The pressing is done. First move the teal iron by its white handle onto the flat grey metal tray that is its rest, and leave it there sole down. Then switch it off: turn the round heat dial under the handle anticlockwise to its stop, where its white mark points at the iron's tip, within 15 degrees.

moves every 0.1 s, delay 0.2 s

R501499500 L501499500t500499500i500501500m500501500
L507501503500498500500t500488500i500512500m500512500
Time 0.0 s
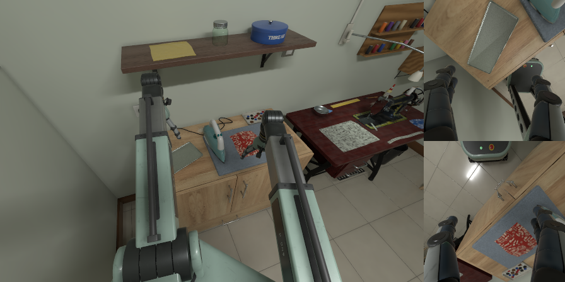C547 R552662368500600500411500545126t500425646i512574647m488574647e551604343 L445641395500600500589500454126t500575645i512426647m488426647e449587372

L516504509500495500500i500512500m500512500
L529508518500490500500t500490500i500511500m500511500
L541512526500486500500t500493500i500511500m500511500
L549515532500483500500t500494500i500511500m500511500
L554517535500482500500t500494500i500511500m500511500
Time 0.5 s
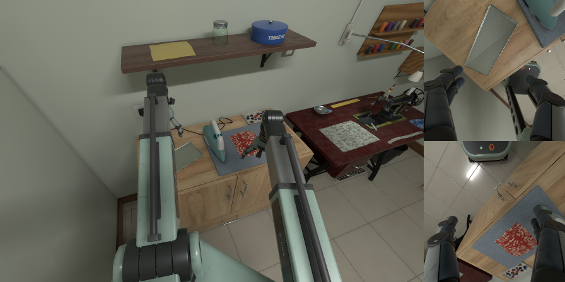C547 R552662368500600500411500545126t500425646i512574647m488574647e551604343 L450643399500600500592500460106t500562646i512439647m488439647e453588374

L555517536501481500500t500494500i500511500m500511500
L556518535501481500500t500493500i500511500m500511500
L556518535501481500500t500492500i500511500m500511500
L556518535500481500500t500491500i500505500m500505500
L556518536500481500500t500491500i500505500m500505500
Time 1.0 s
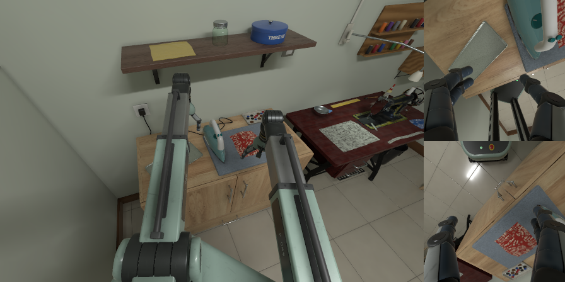C547 R552662368500600500411500545126t500425646i512574647m488574647e551604343 L471650412500600500599500484079t500552646i512457647m488457647e469593386

L556517536501480500500t500491500i500504500m500504500
L556517535501480499500t500492500
L555517535501481499500t500497499i500506499m500506499
L549515531500483499500t500487498i500513498m500513498
L541513525500486500500t500494499i500503499m500503499
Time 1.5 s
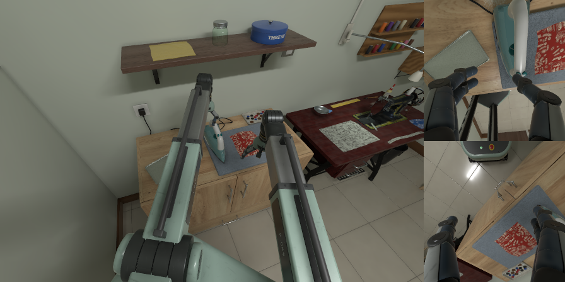C547 R552662368500600500411500545126t500425646i512574647m488574647e551604343 L493657426500600500599500511059t500539646i512464647m488464647e488599400

L528508517501491500500t500501500i500496500m500496500
R500499499 L516504509501495500500t500505501
Li500495501m500495501
hold
hold
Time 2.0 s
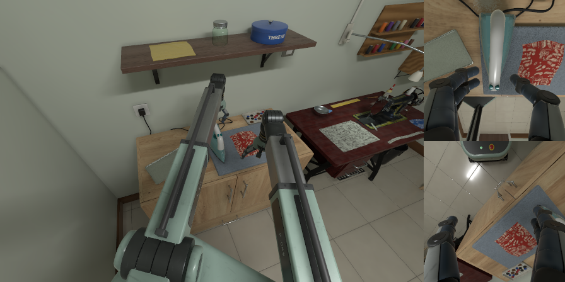C547 R552662368500600500411500545126t500425646i512574647m488574647e550604343 L506661435500600500596500526054t500536646i512466646m488466646e501603410

hold
hold
hold
L500498499
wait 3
L500509499t500498500i500501500m500501500
L500521499t500492498i500506499m500506499
L501533498t500495500i500505500m500505500
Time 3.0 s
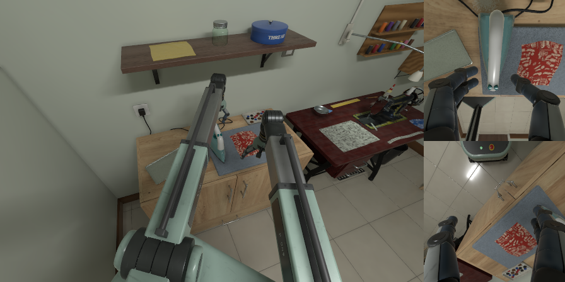C547 R552662368500600500411500545126t500425646i512574647m488574647e550604343 L506661435500600500596500527056t500537646i512464647m488464647e501602410

L501538498t500496500i500505500m500505500
L501537499t500492499i500506499m500506499
L500531499t500480494i500515496m500515496
L500521499t500495499i500504499m500504499
Lt500507502i500496502m500496502
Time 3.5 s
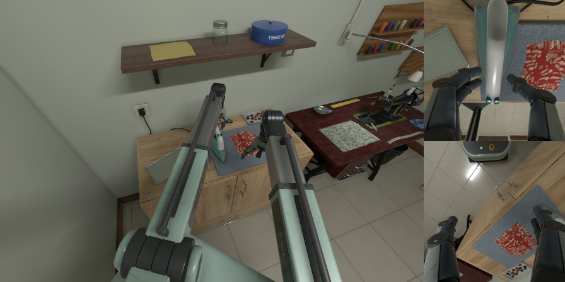C547 R552662368500600500411500545126t500425646i512574647m488574647e550604343 L507674434500600500596500527038t500527645i512472646m488472646e501612410

Lt500511503i500493502m500493502
L500501500t500499502i500502501m500502501
Lt500496500
Lt500495500
Lt500494500i500505500m500505500
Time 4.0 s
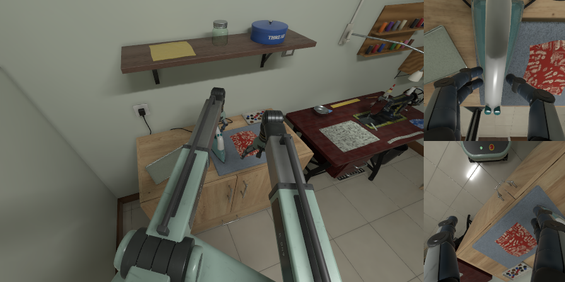C547 R552662368500600500411500545126t500425646i512574647m488574647e550604343 L506679434500600500596500527036t500527646i512474646m488474646e501617409

Li500505500m500505500
Lt500495500
Lt500494500i500505500m500505500
Lt500499500i500502500m500499500
Lt500487495i500509497m500509497
Lt500475487i500518492m500519492
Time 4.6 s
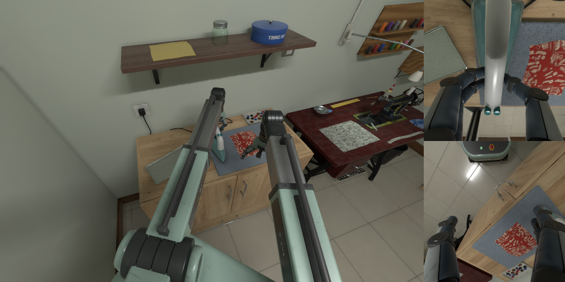C547 R552662368500600500411500545126t500425646i512574647m488574647e550604343 L506679434500600500596500527022t500520646i512481647m488480647e501617410

L500497499t500467480i500526488m500527488
L500489499t500469482m500525489
R500499499 L500480499t500470483m500525489
L500469499t500477487i500522489m500524489
L500468499t500486493i500516493m500516493
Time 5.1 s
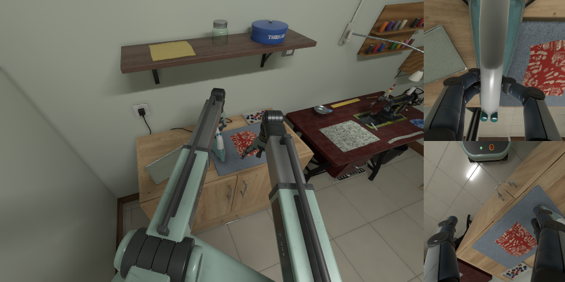C547 R552662368500600500411500545126t500425646i512574647m488574647e550604342 L506679434500600500596500527000t500504639i512491643m488490643e501618409

L500475499i500515494
L501479499t500485492m500515493
Lt500483491i500516493m500516493
Li500517492m500517492
Lt500482490
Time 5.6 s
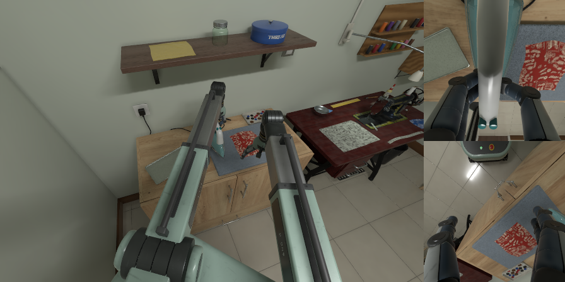C547 R552663368500600500411500545126t500425646i512574647m488574647e550604343 L506671434500600500596500527000t500502640i512495642m488495642e501611409

Lt500481489i500518491m500518491
L500494499i500519490
Lm500519490
hold
L500493498t500480488
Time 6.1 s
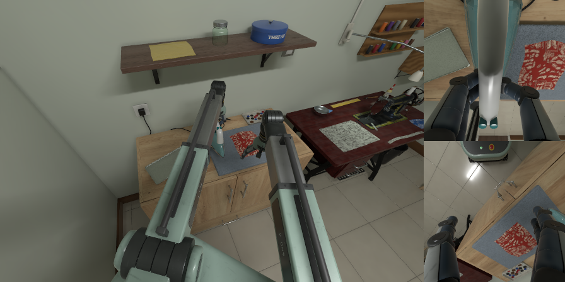C547 R552663368500600500411500545126t500425646i512574647m488574647e550604343 L507670434500600500596500527000t500502641i512496643m488495643e501610409

hold
Lm500519490
Lm500520489
Li500520489
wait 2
L490495494500507500500
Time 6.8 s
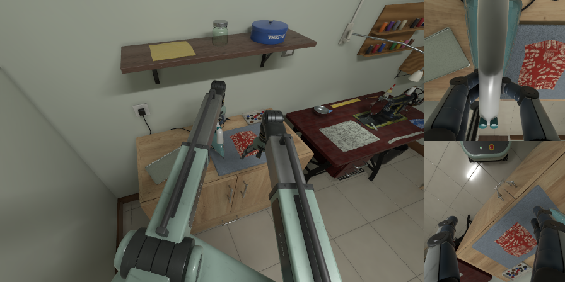C547 R552663368500600500411500545126t500425646i512574647m488574647e550604343 L507670434500600500596500527000t500502641i512496643m488496643e501609409

L479495489500513500500
L469496484501519500500
L464496481501522500500
L461496480501524499500
L461496480501525499500
L460496480501525499500
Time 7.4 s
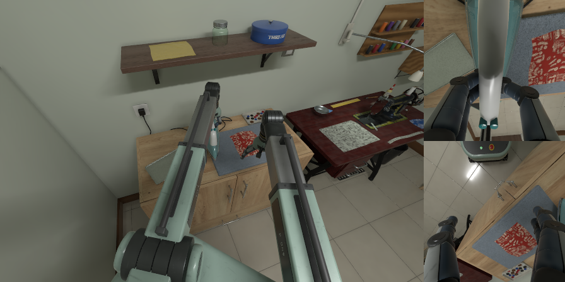C547 R552663368500600500411500545126t500425646i512574647m488574647e550604343 L499670430501600501600499510000t500502641i512496643m488496643e494610405

L460496480501525500500t500481488
L460496480501525500500
L460496480501525499500
L461496480501525499500
L461496480501525499500t500481489
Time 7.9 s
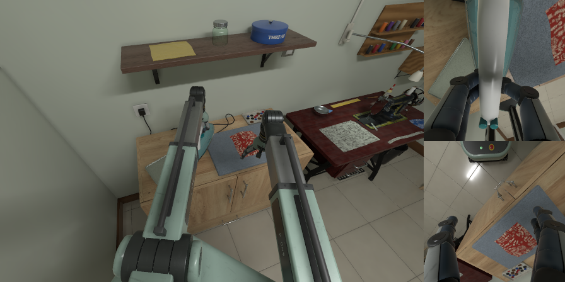C547 R552663368500600500411500545126t500425646i512574647m488574647e551604343 L483671423503600502597498476000t500502641i512496643m488496643e479610397

L461496479502525499500
L461496479502525499500m500520489
L460497480501525500500
L460499480501524500500t500480488i500520489
L460503480501521500500
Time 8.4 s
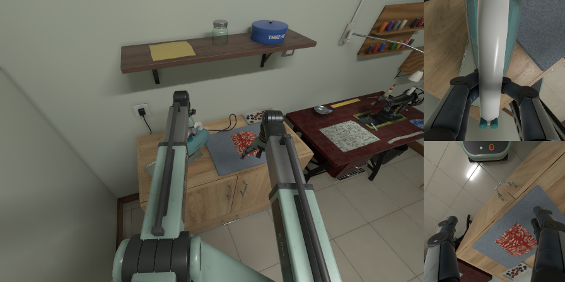C547 R552663368500600500411500545126t500425646i512574647m488574647e551604343 L467671416505600502583497444000t500502641i512496643m488496643e465611389

L461507480501517500500
L465511482501511500500
L471512485
L481507489
Lm500520488
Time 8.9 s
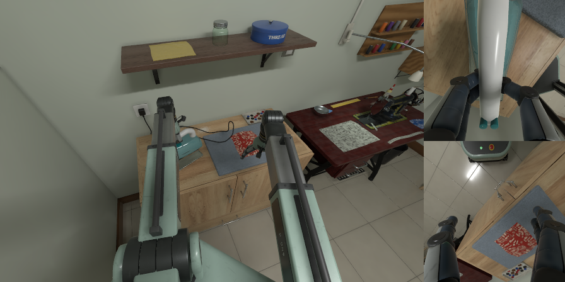C547 R552663368500600500411500545126t500425646i512574647m488574647e551604343 L451675409507600502565497424000t500502642i512496643m488496643e451614382

L497497497
hold
hold
hold
hold
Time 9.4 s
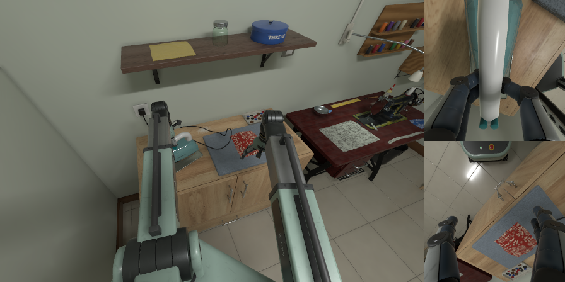C547 R552663368500600500411500545126t500425646i512574647m488574647e551604343 L446678406507600502564497423000t500502642i512496643m488496643e447617380

hold
hold
L501495499
hold
Lt500481489i500521488
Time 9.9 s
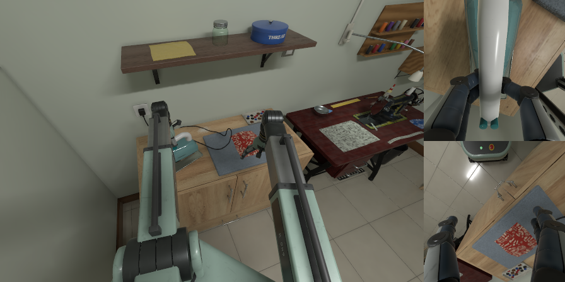C547 R552663368500600500411500545126t500425646i512574647m488574647e551604343 L446678406507600502564497423000t500502642i512496643m488496643e447617380

hold
hold
L501502499
L501510499m500521488
L501516498
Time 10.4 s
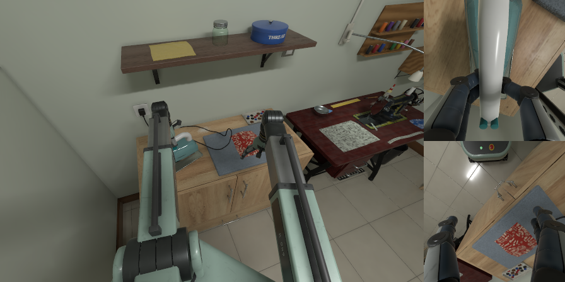C547 R552663368500600500411500545126t500425646i512574647m488574647e551604343 L447678406507600502564497423000t500502642i512497643m488496643e448617380

L501518499
L501516499
L501512499
L500506499
hold
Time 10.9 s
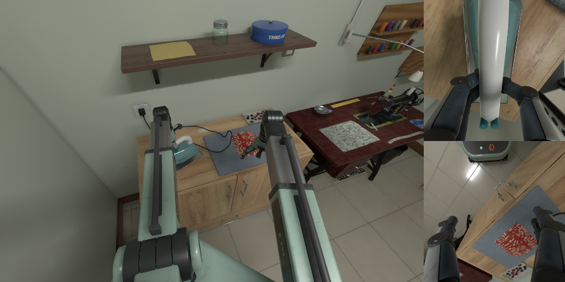C547 R552663368500600500411500545126t500425646i512574647m488574647e551604343 L447685406507600502564497423000t500502642i512497643m488497643e448623380

hold
hold
hold
hold
hold
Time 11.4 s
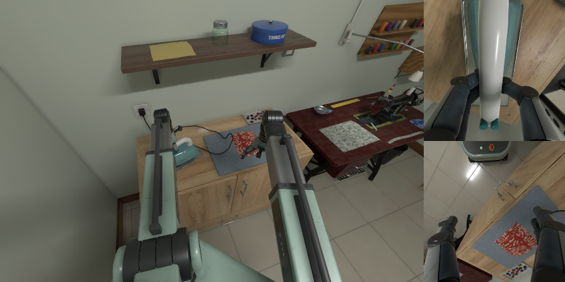C547 R552663368500600500411500545126t500425646i512574647m488574647e551604343 L447688406507600502564497423000t500502642i512497643m488497643e448625380

L501499499t500485492i500516491m500516491
Lt500495498i500506498m500506498
Lt500501500i500499500m500499500
L501499499t500503500i500497500m500497500
Lt500505500i500496499m500496499
Lt500522502i500481501m500481501
Lt500527503i500473502m500474502
Lt500521502i500480502m500480502
Lt500510501i500490501m500490501
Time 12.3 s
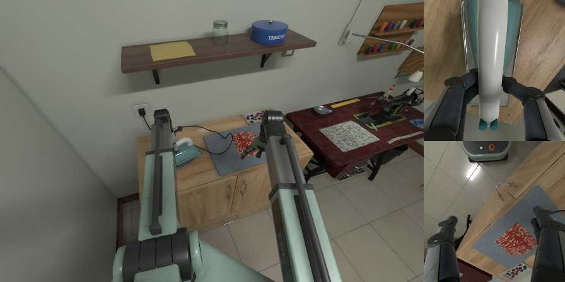C547 R552663368500600500411500545126t500425646i512574647m488574647e551604343 L447688407507600502564498423015t500516644i512484645m488485645e448625381

hold
hold
L501500503499500503500m500499501
L501501506498501507500t500501500
L501503506498508507500
L500504503499517505500
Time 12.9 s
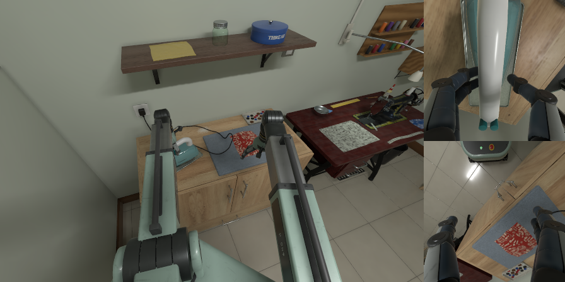C547 R552662368500600500411500545126t500425646i512574647m488574647e551604343 L447688407506600502564498423044t500531645i512470646m488470646e448625381

L500504501499530502500
L501505500500541501500
L501505500500549500500
L501505500500549500500
L500503500500537500500
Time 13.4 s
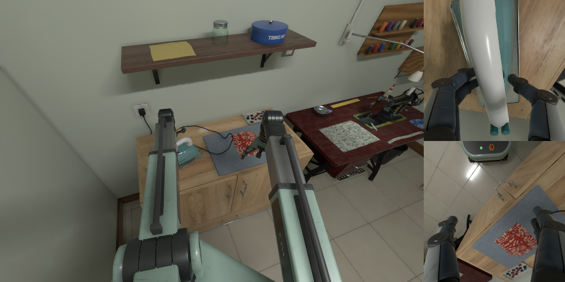C547 R552662368500600500411500545126t500425646i512574647m488574647e551604343 L447690408500600500541500409045t500532645i512470646m488469647e451627383

hold
L500500499
Li500499501
hold
hold
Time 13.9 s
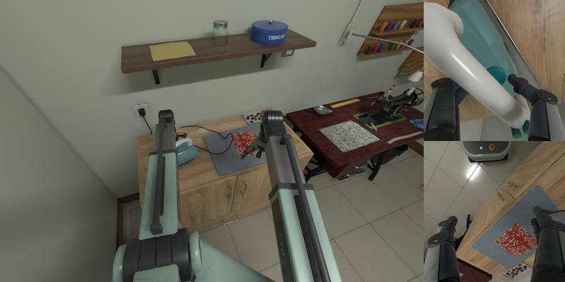C547 R552662368500600500411500545126t500425646i512574647m488574647e551604343 L446691408500600500497500400046t500532645i512469646m488469647e451628384

L500500499
L499500498t500497500i500503500m500503499
Lt500493499i500505499m500506499
Lt500489498i500509498m500509498
Lt500490498i500509499m500509499
Lt500493498i500507499m500507499
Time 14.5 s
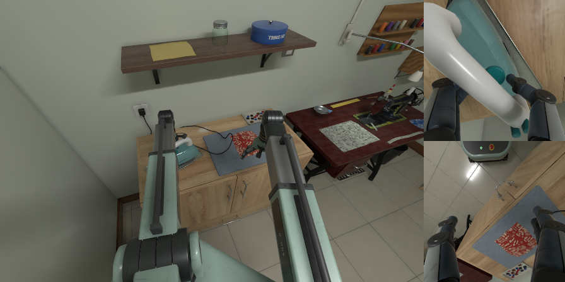C547 R552662368500600500411500545126t500425646i512574647m488574647e551604343 L446691408500600500496500400038t500527645i512471646m488473646e450628383

Lt500498500i500502501m500504500
L501499500500497500500t500498500
L501499500500480500500t500497500i500502500
L500499500500460500500m500504500
L500499500500445500500m500504499
L500500500500437500500t500496499i500503499m500505499
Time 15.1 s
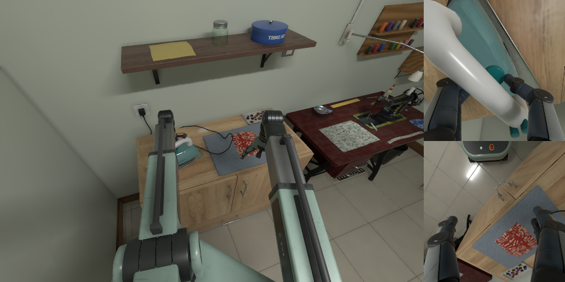C547 R552662368500600500411500545126t500425646i512574647m488574647e551604343 L446691408500600500506500400031t500524645i512476646m488476646e450628383

L500500499500435500500
L500500499500433500500
L500500499500433500500
L500500499500436500500t500497500i500502500m500503500
L500499499500453500500t500499500i500501500m500501500
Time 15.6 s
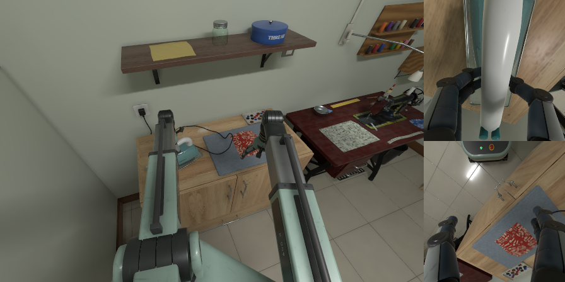C547 R552662368500600500411500545126t500425646i512574647m488574647e551604343 L446691408500600500573500432031t500524645i512477646m488476646e450628383

Lt500501500i500499500m500499500
L501500499t500503500i500497500m500497500
Lt500504500i500496500m500496500
hold
Lm500496500
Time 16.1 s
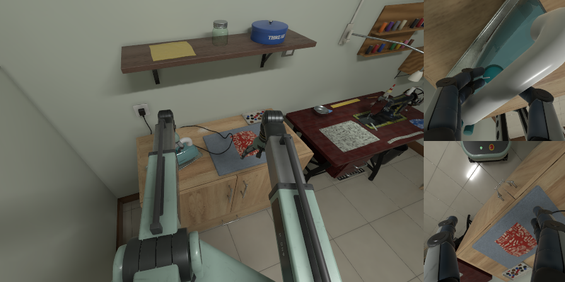C547 R552662368500600500411500545126t500425646i512574647m488574647e551604343 L446691408500600500599500484034t500526645i512475646m488475646e450628383

hold
hold
L500499500m500497501
hold
Lm500497501
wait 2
L500500500500516500500
L500500500500532500500
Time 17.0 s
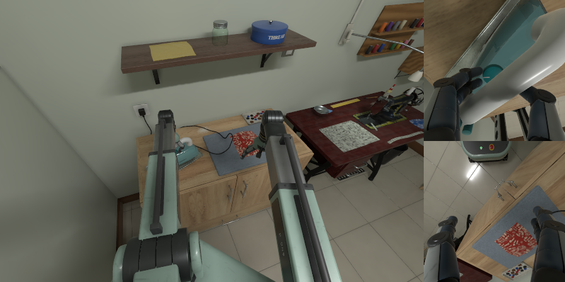C547 R552662368500600500411500545126t500425646i512574647m488574647e551604343 L446691408500600500599500485040t500529645i512472646m488471646e450628383

L500500500500545500500
L501499500500550500500i500499500m500499500
L501499499500552500500t500501500
L501499499500550500500i500499500m500501499
L501499500500537500500m500501500
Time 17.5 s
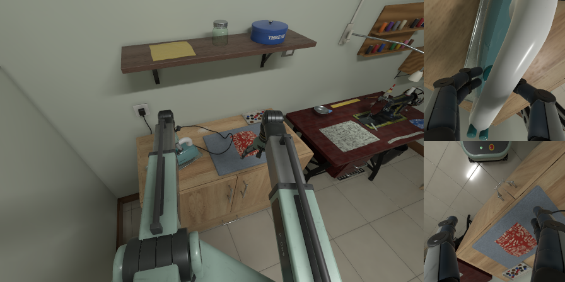C547 R552662368500600500411500545126t500425646i512574647m488574647e551604343 L446691408500600500581500442041t500529645i512472646m488470647e450628383

L500499500i500499500
L500499500500509500500
Lt500496500i500504500m500505500
hold
Lt500496500m500505500
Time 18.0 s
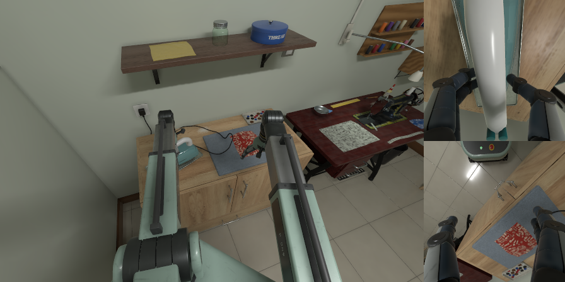C547 R552662368500600500411500545126t500425646i512574647m488574647e551604343 L446691408500600500553500415042t500530645i512471646m488471647e450628383

Lt500496500i500499500m500505500
Lt500501500m500505500
Lt500499500i500501500m500501500
Lt500495499i500505500m500504499
Lt500492498i500506499m500505498
L501499499500498500500t500494499
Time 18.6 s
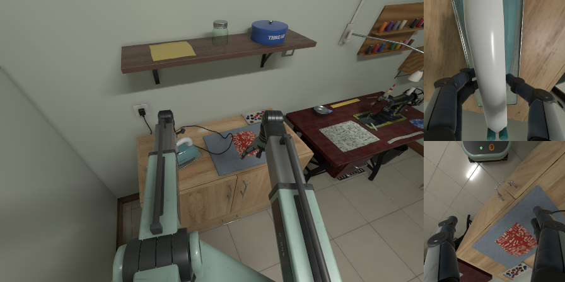C547 R552662368500600500411500545126t500425646i512574647m488574647e551604343 L446691408500600500552500415034t500526645i512473646m488476647e450628383

L501499499500484500500
L501499500500468500500
L501499500500456500500i500503500m500506499
L501499500500450500500t500494499
L500499500500448500500t500493498i500504499m500507498
L500499500500450500500t500494498i500503499m500506498
